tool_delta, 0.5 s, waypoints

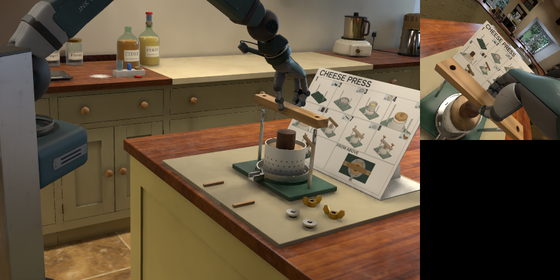R 219 306 1302, 1 100 -2, 85 0 53, 30, tips 15 24 124, 20 68 125, 4 69 125. Base. Camera 530, 1 30 95, 100 -4 0

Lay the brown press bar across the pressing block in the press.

R501501519500500500485t503537485i500477491m501487495 B500500500
